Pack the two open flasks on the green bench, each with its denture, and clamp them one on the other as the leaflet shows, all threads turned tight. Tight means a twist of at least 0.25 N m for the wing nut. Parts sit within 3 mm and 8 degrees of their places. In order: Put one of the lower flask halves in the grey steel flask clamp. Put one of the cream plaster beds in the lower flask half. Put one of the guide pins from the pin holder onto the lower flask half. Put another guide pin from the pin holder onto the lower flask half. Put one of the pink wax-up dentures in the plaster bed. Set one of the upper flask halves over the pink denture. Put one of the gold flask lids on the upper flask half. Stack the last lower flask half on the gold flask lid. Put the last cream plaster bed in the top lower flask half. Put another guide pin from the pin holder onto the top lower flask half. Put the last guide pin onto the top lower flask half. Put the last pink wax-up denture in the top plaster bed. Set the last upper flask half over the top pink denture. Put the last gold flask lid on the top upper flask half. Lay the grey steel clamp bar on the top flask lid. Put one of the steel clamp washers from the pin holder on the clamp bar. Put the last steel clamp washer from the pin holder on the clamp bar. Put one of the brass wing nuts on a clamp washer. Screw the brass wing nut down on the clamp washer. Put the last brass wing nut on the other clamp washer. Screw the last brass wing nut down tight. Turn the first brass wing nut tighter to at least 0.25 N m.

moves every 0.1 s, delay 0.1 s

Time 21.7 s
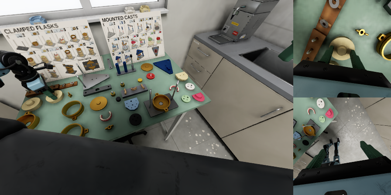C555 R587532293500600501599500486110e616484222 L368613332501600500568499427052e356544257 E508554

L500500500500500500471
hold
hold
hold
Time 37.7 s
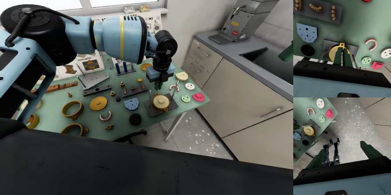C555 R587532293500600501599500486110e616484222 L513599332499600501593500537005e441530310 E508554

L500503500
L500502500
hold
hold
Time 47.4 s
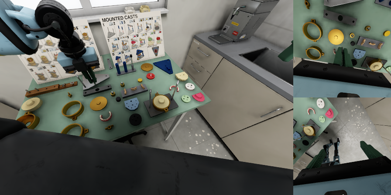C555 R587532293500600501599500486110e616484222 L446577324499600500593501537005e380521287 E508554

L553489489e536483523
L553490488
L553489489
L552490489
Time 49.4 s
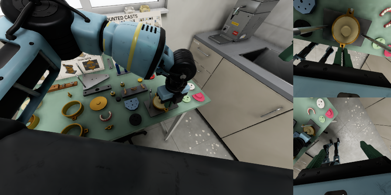C555 R587532293500600501599500486110e616484222 L522600308499600501593501537005e450523308 E508554

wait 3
L500500500
hold
hold
L500502501499499499500
L500504501
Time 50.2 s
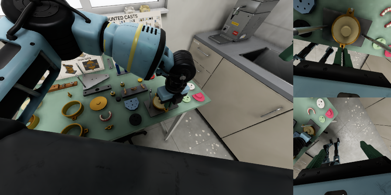C555 R587532293500600501599500486110e616484222 L522601308499600500593500538005e450524308 E508554

L499507501
L500509500
L500511499
L500510500
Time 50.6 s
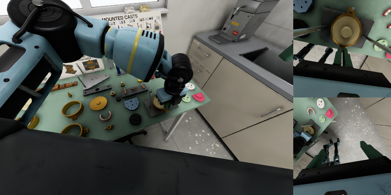C555 R587532293500600501599500486110e616484222 L522605308500600500592500538005e450526308 E508554

L500507500
hold
hold
L500501500500499500512
hold
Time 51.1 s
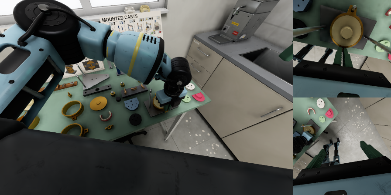C555 R587532293500600501599500486110e616484222 L522606308500600500592500538005e450527309 E508554

L500501500500500500500
hold
L500491500
L499477500
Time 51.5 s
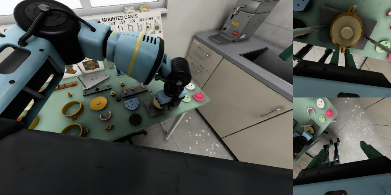C555 R587532293500600501599500486110e616484222 L522607308500600500592500539017e450526308 E508554

L493466500500500500540
L483461499500500500540
L476458499500500500540
L473456499500500500537
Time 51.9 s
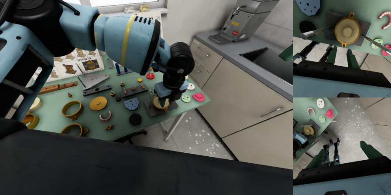C555 R587532293500600501599500486110e616484222 L517591308500600500592500539046e441517307 E508554

L471459498
L468463498500499501500
L463473498e463484490
L456487498e456491490
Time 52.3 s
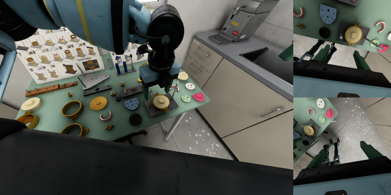C555 R587532293500600501599500486110e616484222 L506576307500600501592500539076e430510304 E508554

L452498497
L451505497500499500500
L454513497
L458523497
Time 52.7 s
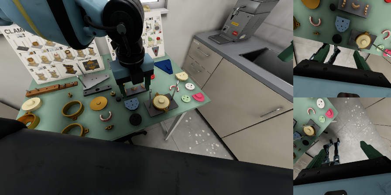C555 R587532293500600501599500486110e617485222 L483574305501600501592499540076e405511299 E508554

L460530496499499501500
L460533496e464519488
L459532497e464518484
L459532497501499500500
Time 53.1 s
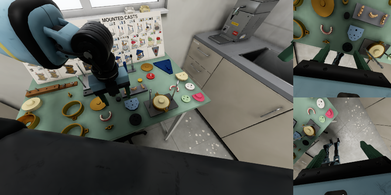C555 R587532293500600501599500486110e616485222 L466587304500600500591500541076e389520293 E508554

L461533497
L465533498
L475532498
L487528499
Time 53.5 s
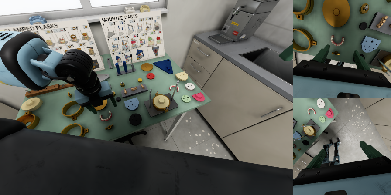C555 R587532293500600501599500486110e617484222 L449602302501600500591499542076e376530286 E508554

L496520500
L500511500
L500504500
L500501500
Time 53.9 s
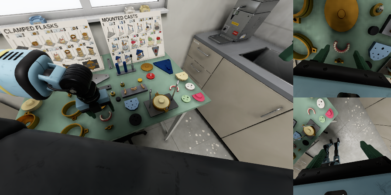C555 R587532293500600501599500486110e616484222 L447609302500600500591500542076e375533286 E508554

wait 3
L500500500
hold
hold
L499507500e501499501
L498515500499499500500
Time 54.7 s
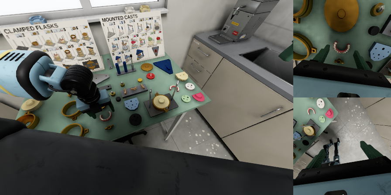C555 R587532293500600501599500486110e616484222 L447609302500600501591500542076e376533286 E508554

L498516501
L499515501
L500510500
L500506499
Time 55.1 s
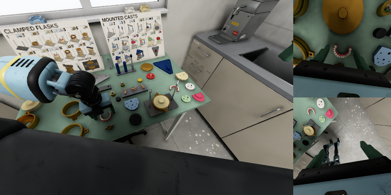C555 R587532293500600501599500486110e616484222 L447616303500600500591500543076e376535287 E508554

hold
L500501500
L500500501501500500478
hold
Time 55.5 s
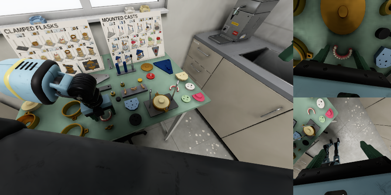C555 R587532293500600501599500486110e616484222 L447618302500600500591500543076e376536287 E508554

hold
hold
hold
hold
L502485500500500500492
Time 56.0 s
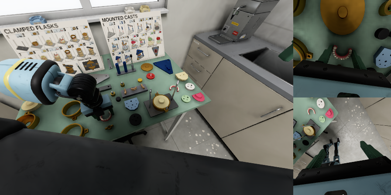C555 R587532293500600501599500486110e616484222 L447618303500600501591500543059e376536287 E508554

L505470501
L513461503e510478504
L522459506
L530461508499500501500
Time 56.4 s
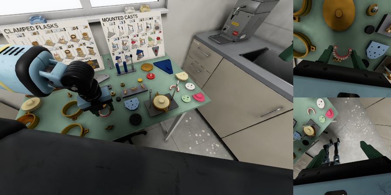C555 R587532293500600501599500486110e616484222 L452602304500600501591500543059e380527289 E508554

L536464509499501500500
L539466510
L540466510500501500500
L539466510e537477513
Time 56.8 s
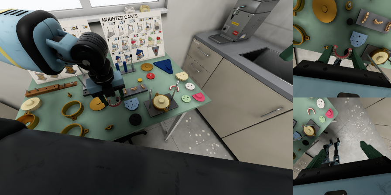C555 R587532293500600501599500486110e616484222 L469586308499600500591501541059e394518296 E508554

L539467510
L540471510500501500500
L541477511
L545485512
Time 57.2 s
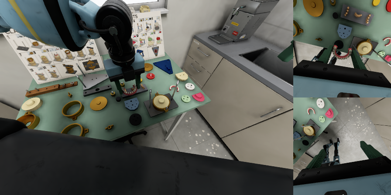C555 R587532293500600501599500486110e616484222 L486574313499600500591501541059e412511301 E508554

L549494512500501499500
L550500512
L549503512501501500500
L543513511501501500500
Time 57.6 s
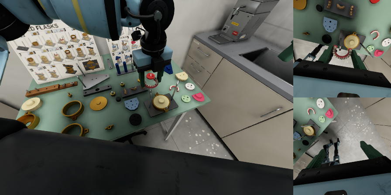C555 R587532293500600501599500486110e616484222 L505572317499600500592501540059e427511305 E508554

L534526509e534513504
L519539505e520517505
L507545502
L501539500
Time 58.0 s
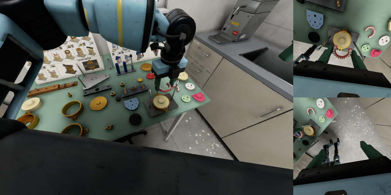C555 R587532293500600501599500486110e616484222 L518587321499600500592501539059e444519307 E508554

L499529500
L499517500
L500508500
L500503500
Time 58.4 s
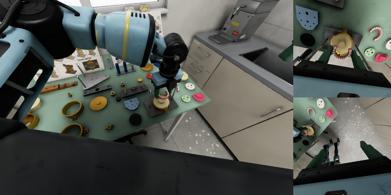C555 R587532293500600501599500486110e616484222 L517596321499600501592501539059e444523309 E508554

L499502500
hold
hold
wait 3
L500502500500501500500
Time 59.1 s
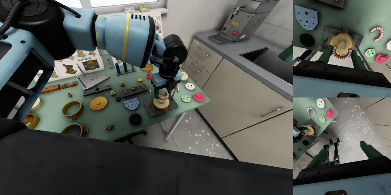C555 R587532293500600501599500486110e616484222 L517596321499600501592501539059e444523309 E508554

L501504499501502500500
L501512498
L500519499
L500521500
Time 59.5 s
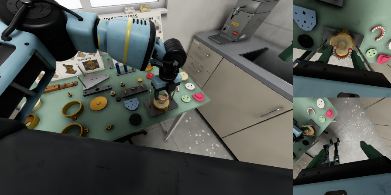C555 R587532293500600501599500486110e616484222 L517601320499600502593501537059e445526309 E508554

L500518500
L500515500
L500513499
L501508499
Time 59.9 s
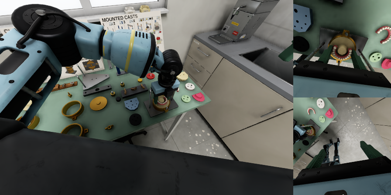C555 R587532293500600501599500486110e616484222 L517608320499600501593501537059e446530310 E508554

hold
hold
L500502500500500500510
L500502500500500500508
hold
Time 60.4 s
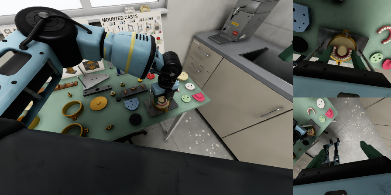C555 R587532293500600501599500486110e616484222 L518608320499600502593500537067e446530310 E508554

hold
L499493500
L499478500
L500462501
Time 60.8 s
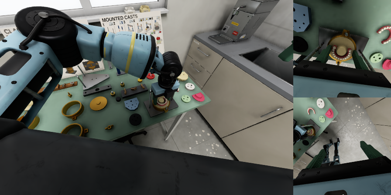C555 R587532293500600501599500486110e616484222 L517606320499600501593500537067e445528309 E508554

L500453500
L500448500
L499448501e499471491
L494452501500501501539e492474491
